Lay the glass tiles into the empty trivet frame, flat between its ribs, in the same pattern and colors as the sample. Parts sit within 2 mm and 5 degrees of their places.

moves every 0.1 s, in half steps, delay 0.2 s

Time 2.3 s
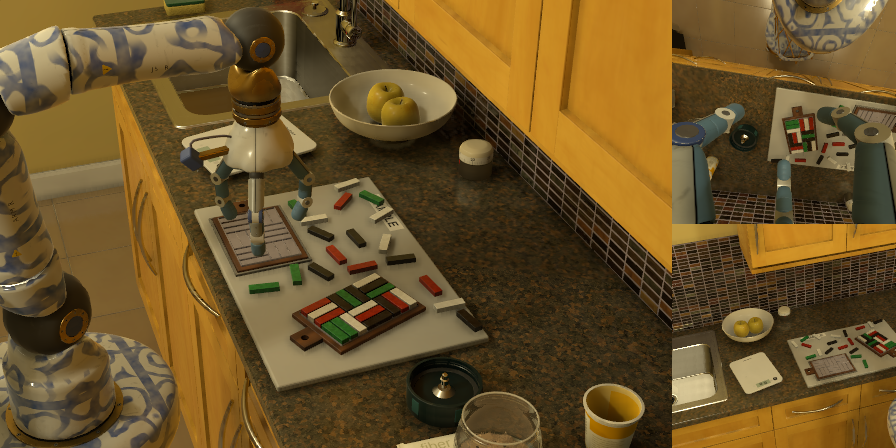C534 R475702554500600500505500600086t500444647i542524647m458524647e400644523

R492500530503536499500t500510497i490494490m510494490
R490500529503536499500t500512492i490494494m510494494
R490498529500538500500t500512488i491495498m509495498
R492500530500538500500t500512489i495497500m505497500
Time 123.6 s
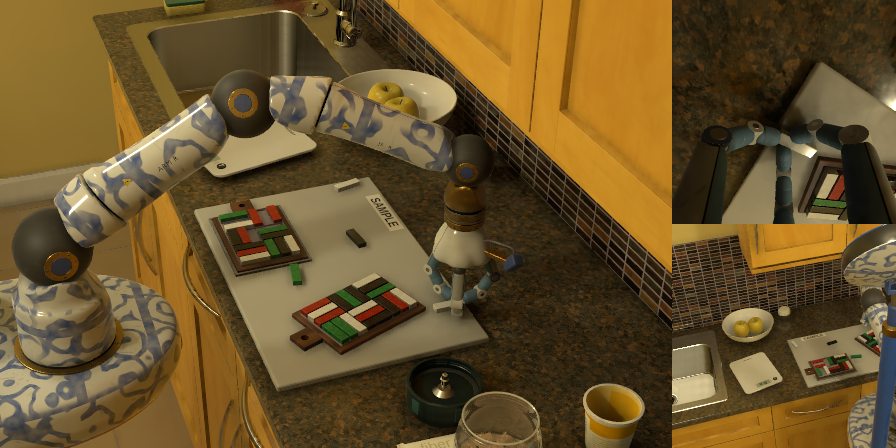C534 R546766594500600500406500467014t500487632i514508633m486507633e467684600

R483474513500486500500
R466470526500476500500
R448470541500468500500
R434478552499464502500
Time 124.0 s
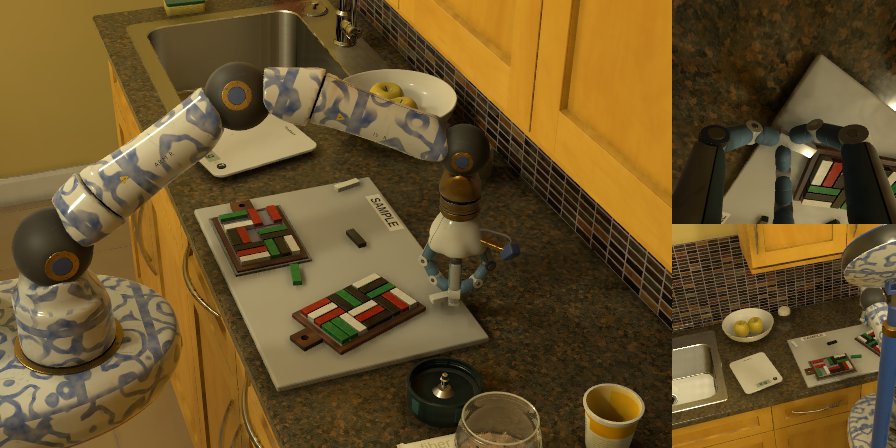C534 R543761596501600500408500460014t500486632i514507633m486507633e465681601

R431490554501462503500
R432498553501462503500
R432500553500464500500
R432498555500464500500
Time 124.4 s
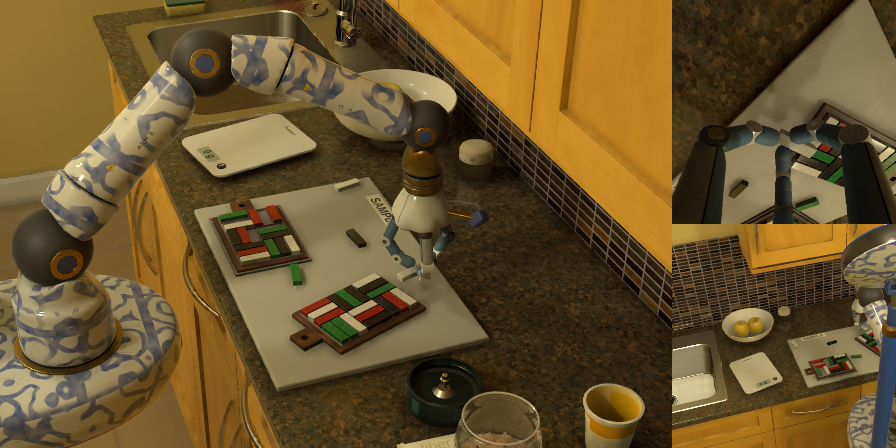C534 R529758607500600500423500437014t500486632i514507633m486507633e454670605

R431498554499464502500
R432500553499464502500
R433500554501462503500
R433498554501464503500
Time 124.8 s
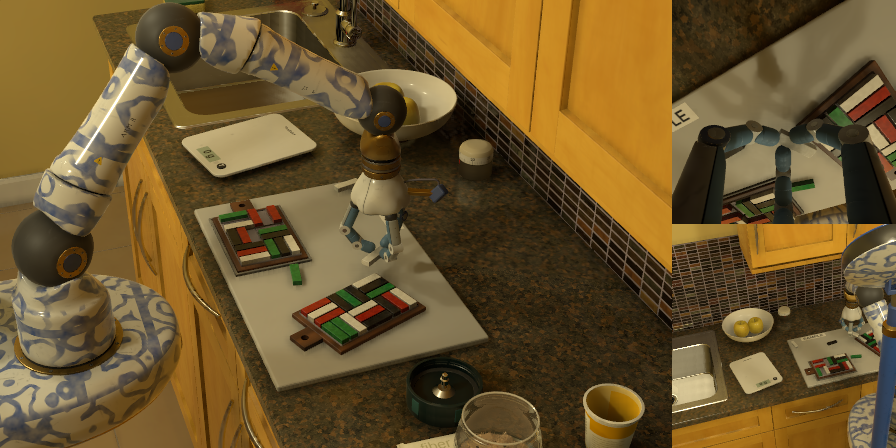C534 R514758619501600500443500418014t500486632i514507633m486507633e442662607

R433500554500464500500
R432500553500464500500
R432498553499464502500
R434498552499464502500
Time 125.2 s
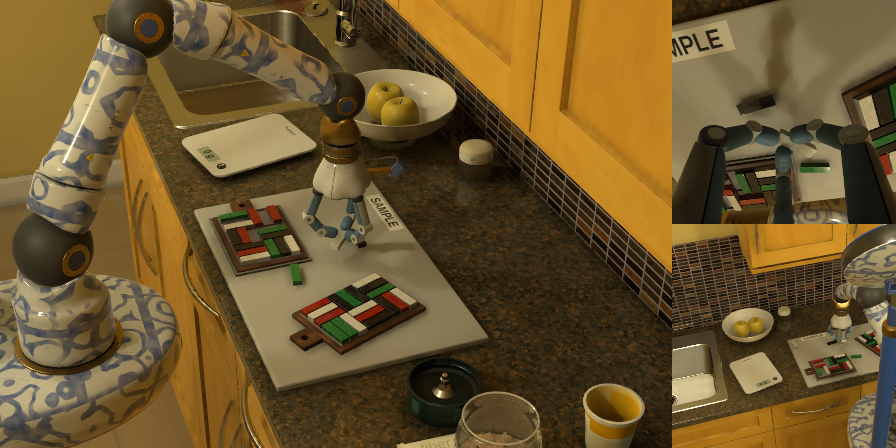C534 R499758631501600500469500405014t500486632i514507633m486507633e432656607

R433500554501464503500
R432500553502464501500
R432500553500462500500
R433502554500462500500
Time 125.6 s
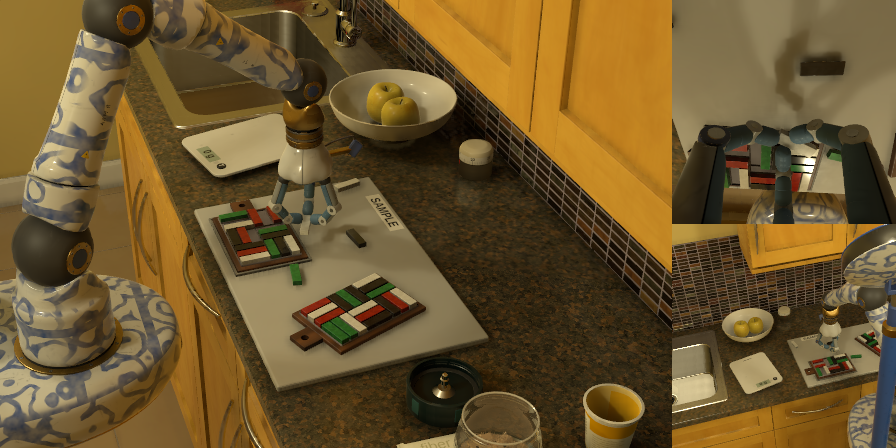C534 R484758642500600500496500400014t500486632i514507633m486507633e425653607

R434504552501464503500
R447506543501468503500
R464508530500474500500
R481506517500484500500
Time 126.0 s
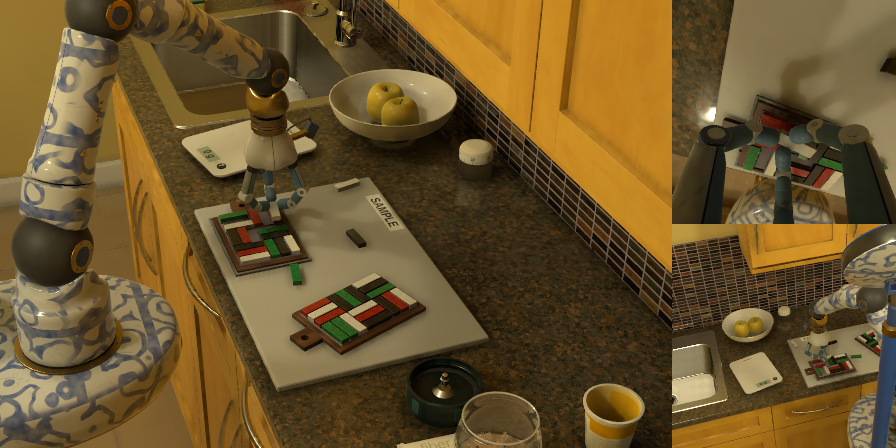C534 R469758653500600500524500403014t500486632i514507633m486507633e419652607

R492502505502492501500
R498500499
hold
hold
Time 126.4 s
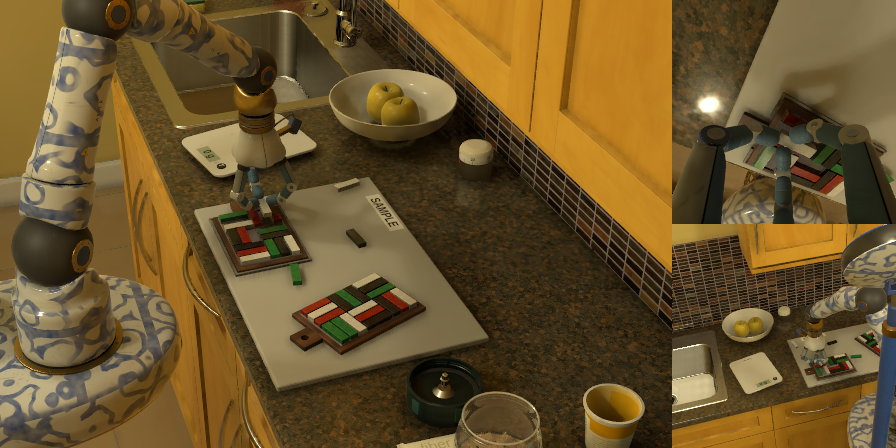C534 R465760656500600500534500406014t500486632i514507633m486507633e418652608

hold
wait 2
R500506500
R500514500
R500514500
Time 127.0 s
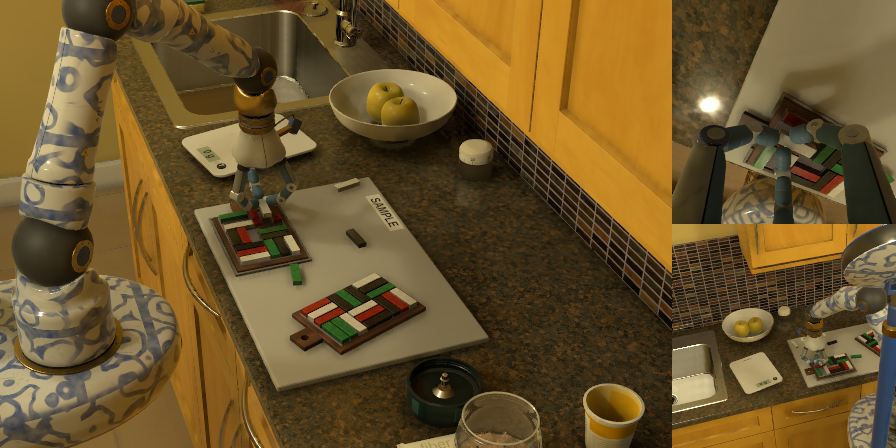C534 R465760656500600500534500406014t500486632i514507633m486507633e418652608

R502510501500498500500
hold
hold
hold
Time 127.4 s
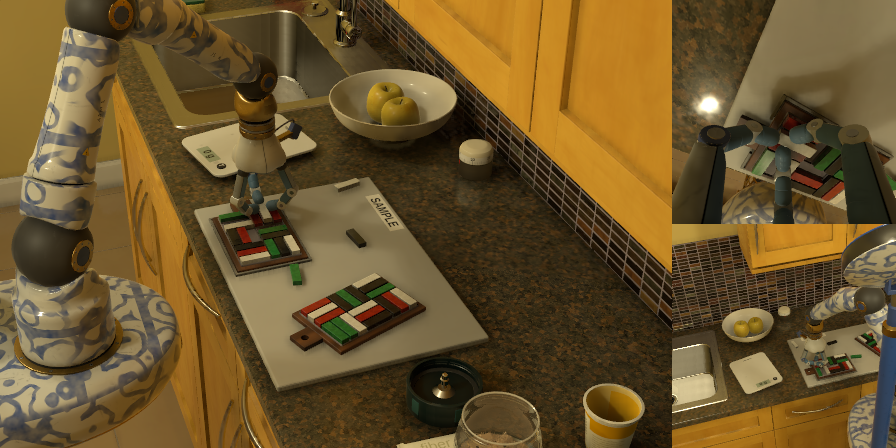C534 R465762656500600500535500406014t500486632i514507633m486507633e419652609

hold
Rt500498501i499501499m501501499
Rt500495501i503502499m497503499
Rt500493501i505504500m495504500
Rt500494500m495503500
